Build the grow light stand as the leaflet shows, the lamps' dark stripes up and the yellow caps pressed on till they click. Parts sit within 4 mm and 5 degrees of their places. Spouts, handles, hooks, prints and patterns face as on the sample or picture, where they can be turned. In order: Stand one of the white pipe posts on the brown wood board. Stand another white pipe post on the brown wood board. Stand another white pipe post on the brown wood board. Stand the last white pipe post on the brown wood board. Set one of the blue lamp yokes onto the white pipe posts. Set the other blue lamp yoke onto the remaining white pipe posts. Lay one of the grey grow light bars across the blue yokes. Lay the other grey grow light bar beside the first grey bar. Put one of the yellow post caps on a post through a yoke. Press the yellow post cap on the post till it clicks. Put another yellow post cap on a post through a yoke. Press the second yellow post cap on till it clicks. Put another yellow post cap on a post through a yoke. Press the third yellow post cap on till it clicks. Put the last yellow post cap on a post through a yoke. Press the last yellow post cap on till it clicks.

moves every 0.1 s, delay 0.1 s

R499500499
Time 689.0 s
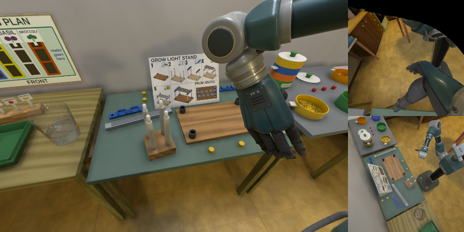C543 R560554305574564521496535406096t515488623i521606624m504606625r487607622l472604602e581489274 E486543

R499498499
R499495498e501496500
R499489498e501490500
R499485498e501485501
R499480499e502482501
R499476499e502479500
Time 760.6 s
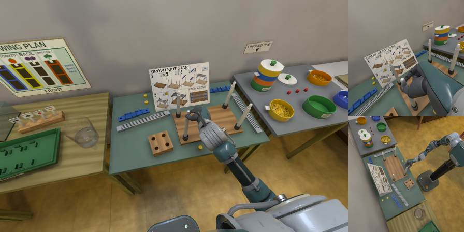C551 R518632359441564550562497578001t516537624i516560625m507545563r490543556l478541551e577627250 E485552

R499494499
R499493499
hold
hold
hold
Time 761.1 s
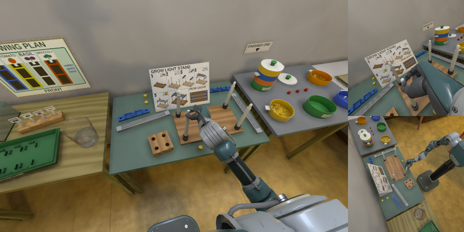C552 R518630359441564549562497578001t515537624i516560625m507545563r490543556l478541551e577627251 E485552

hold
R498500499
R497500498
R497500498
R498501498e503499501
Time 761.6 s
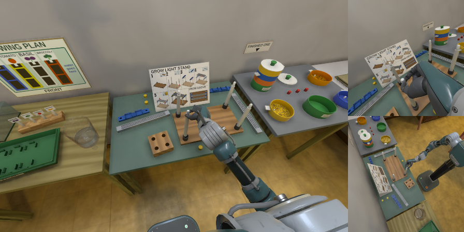C552 R517631359441564549562497578001t515537624i516560625m507545563r490543556l478541551e577627251 E485552

R499503498
R500505499
R499505499
R499504499
R499502498
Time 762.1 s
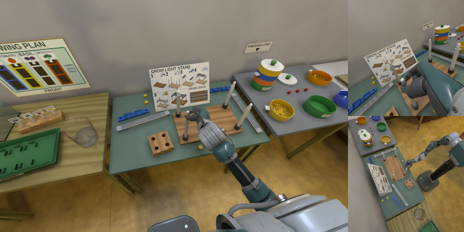C552 R517633359441564549562497578001t515537624i516560625m507545563r490543556l478541551e577627250 E485552

hold
hold
R499502499
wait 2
R499507499
R500512499
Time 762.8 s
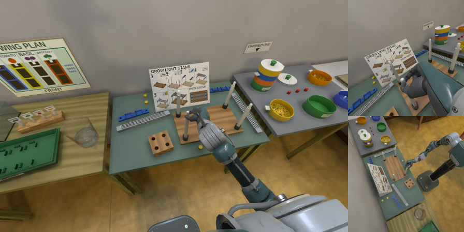C552 R517633359441564550562497578001t516537624i516560625m507545563r490543556l478541551e577627250 E485552

R500517499499500500500
R500518500
R500519500
R500520500498501500500
R500519500
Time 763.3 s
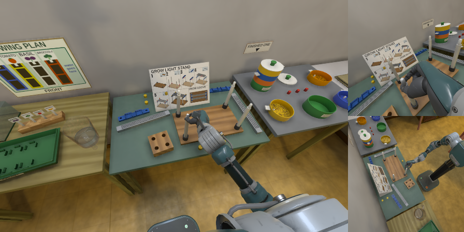C551 R518640359441563550562497578001t516537624i516560625m507545563r490543556l478541551e575628248 E485552

R500516500499500501500e501499497
R500514499e503498498
hold
hold
R499506499
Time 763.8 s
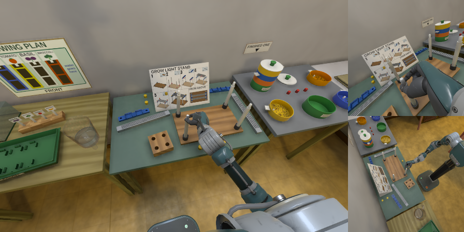C551 R518641360440562551562497578001t518536624i516559625m507545563r490543556l478541551e576628248 E485552

R499501499t499509497i501493497
R499499500t500503499i500497499
Rt501499500i501500500
R499499499t501498500i500501500
Rt501498500i500502500
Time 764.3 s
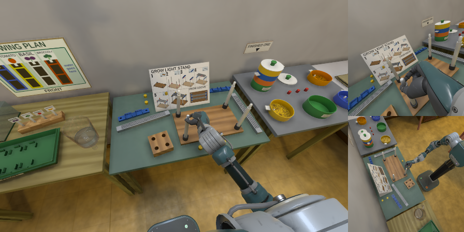C552 R518640359440563549562499578004t517534624i517561625m507545563r490543556l478541551e576627247 E485552

R499498499t500498500i499502500
R500497498t500494500i500505500m500500502r500499501l500499501
R505491494t498494500i499504500m500499506r500499502l500499504
R510484490t498496500i499502500r500498506l500499503
R513474488t498493500i499506500m499500506r500499504l501499506
R511467489t499488500i500511500m499500502r500499506l501499504e520488503
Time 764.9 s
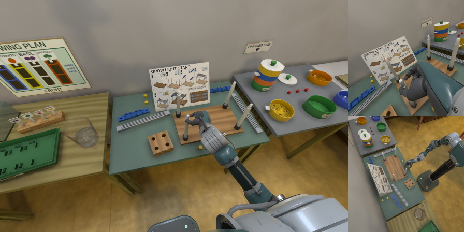C552 R521636357440563549563499578012t516528624i515566625m507544568r490541560l478540554e581625246 E485552

R507465493499500499500t500484500i500515500m500500502r500499505l501499504e517489510
R503469497t500488500m500500502r500499503e511492515
R499482503499501500500m500500504r500500502e503497513
R496495506
R496501504r500500501
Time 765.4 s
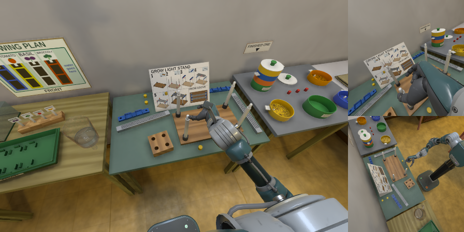C552 R523623356441564549563499577036t515512624i515582625m506544573r490540565l479539559e584622252 E485552

hold
hold
hold
hold
hold
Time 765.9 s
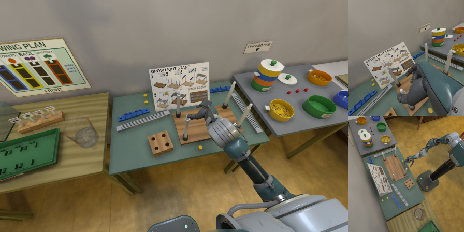C552 R523623356441564549563500577036t515511624i515582625m506544574r490540566l479539559e584623252 E485552

R499500499
hold
R500500499
hold
R499500499
hold
B502499504
B509496516
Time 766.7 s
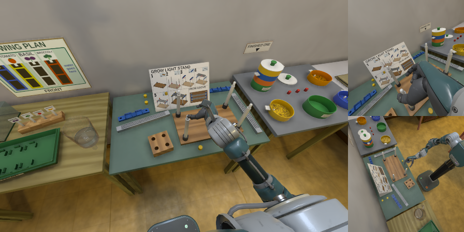C552 R523623357441564549563499577036t515511624i515582625m506544574r490540566l479539559e584623252 E485552

B519491534
B529486551
B536484563
B540483569
R498500500 B540483569
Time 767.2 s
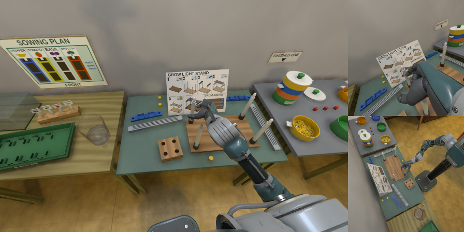C552 R523623357441564549563500577036t515511624i515582625m506544574r490540566l479539559e583623252 E485552

B537484564
B530487553
B521491538
B511495520
hold
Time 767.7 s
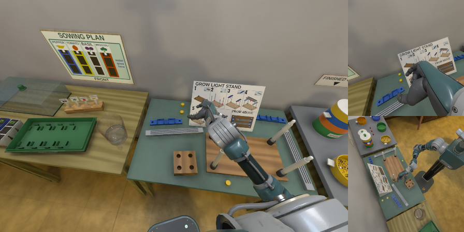C552 R523623355441564549563500577036t515511624i515582625m506544574r490540566l479539559e584623250 E485552

hold
hold
hold
hold
hold
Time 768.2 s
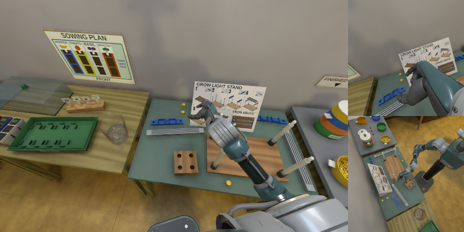C552 R523623357441564549563500577036t515511624i515582625m506544574r490540566l479539559e584623252 E485552

hold
hold
R498500499
R495507505499497498500
R491515512498494497500
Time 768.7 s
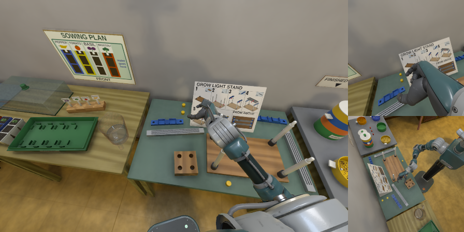C552 R522624357441565548562499578036t515511624i515582625m506544574r490540566l479539559e584623253 E485552

R484524521496491495500
R478532527495489493500
R475536531495487491500
R474537531496485491500
R473537531496485491500
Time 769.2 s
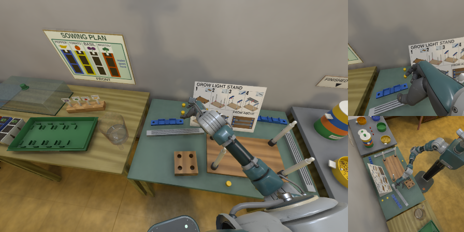C552 R512641371442575530545500589036t515511624i515582625m506544574r490540566l479539559e580621269 E485552

R472538530496485490500
R470538529497484489500
R469539528497484489500
R470539526498484489500
R471540523499484489500
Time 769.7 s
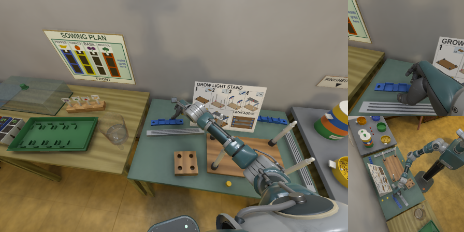C552 R498662385451587509518500598036t515511624i515582625m506544574r490540566l479539559e567618289 E485552

R474541519499485489500
R478540514500486489500
R486533508500489492500
R493525503500493495500
R498513500
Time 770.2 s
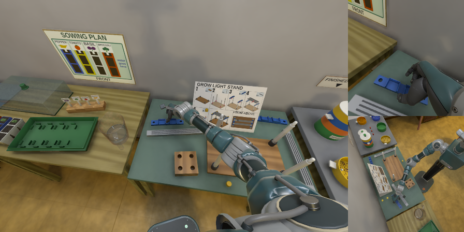C552 R490680392464593498497501600036t515511624i515582625m506544574r490540566l479539559e552614300 E485552

hold
hold
hold
hold
R500509498501500499500t500505500i500495500
R501518498
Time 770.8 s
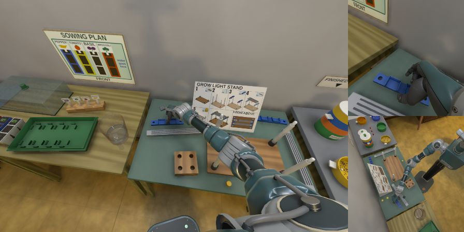C552 R490682392465594498496500600035t515512624i515581625m506544574r490540566l479539559e551615300 E485552

R500522498t500505500
R500518499t500504500i500496500
R500516499t500501500i500499500
R501513499t500504500i500496500
R499507499t500499500i500501500
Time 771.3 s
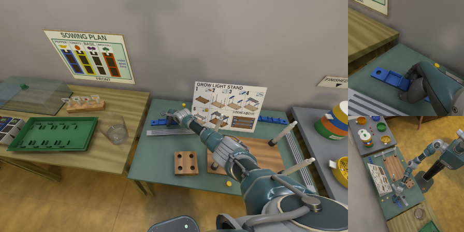C552 R491693392465594498496500600027t515518624i515575625m506544574r490540566l479539559e545615301 E485552

Rt500499500
hold
Rt500502500i500498500
Rt500505500i500496500
hold
Rt500505500i500496500
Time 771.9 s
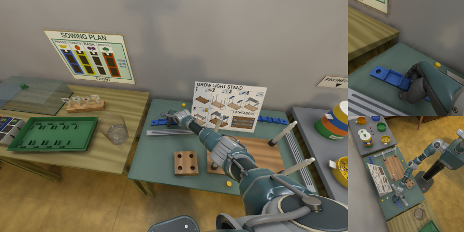C552 R491693392465594498496500600024t516520624i515574625m506544574r490540566l479539559e545615301 E485552

Rt499504500i499496500
Rt499504500
Rt499501500i500501500
Rt500506499i501495499m500500499
R500500498t501512497i502488497m500500497r500500497l500500498
Rt501517496i502483496l501500497
R500499498m500500497r500500497
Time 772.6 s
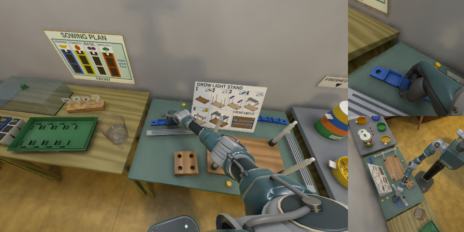C552 R491693392465594498496500600018t516524624i515570625m506544572r490540564l479539558e545615301 E485552

R499494499t500514496i501486497m500500497r500500497l501501497
R499489499t500509498i501492499m500500497r500500497
R499482499t500507499i501494499m500500497r500500497l500500498e512497501
R500478498t500506499i501493499m500500497r500500497l500500498
R499477498m500500497l500500498
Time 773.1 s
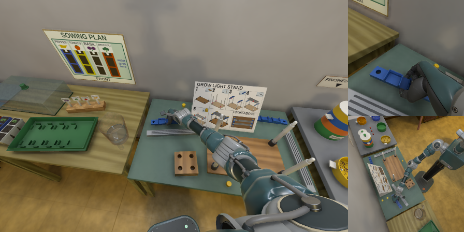C552 R491688392465594499496500600018t515525624i515571625m506544568r490540560l479540554e549615300 E485552

R499480498m500500497r500501498l500501498
R499488499
hold
R499499499m500501499r499501499l500501499
hold
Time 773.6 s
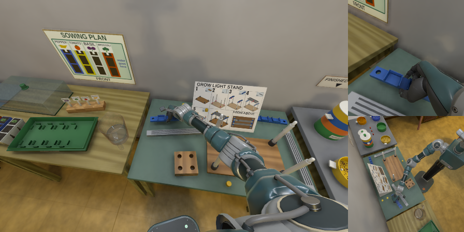C552 R491682392465594499496500600018t515524624i515571625m506544564r490541557l478541552e552614300 E485552

hold
hold
R499499498
R499498498
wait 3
R504492495500497500500
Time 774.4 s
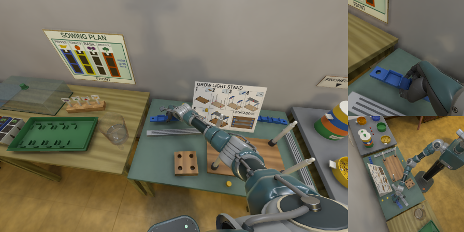C552 R490682392465594499496500600019t515524624i515571625m506545564r490541557l478541551e552614300 E485552

R510484491500493500500
R517475486500489500500t501508498i501492498r500501500
R521468482500485500500
R523463480500483501500t501510498i501490498r500501499
R524461479500482501500t501511498i501489498m500500499r500501499
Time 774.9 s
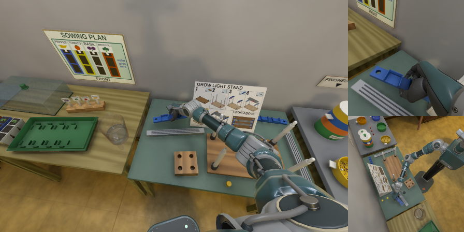C552 R499669385466594492476500597018t516524624i515570625m506545564r490542557l478541551e569609299 E485552

R524461479499481500500t501513497i501487497
R524461479499481500500t501515496i502485496
R524462479500481501500t502516496i503484496
R525462478500482501500
R526463477499482501500
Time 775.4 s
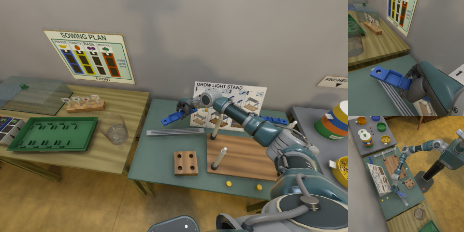C552 R512650374470594481446499584018t516525624i515570625m506545563r490543556l478541551e587598296 E485552

R527465476499481500500t501516496
R528467476500481500500
R530469475500481500500
R531471473499481501500
R533474472499481501500
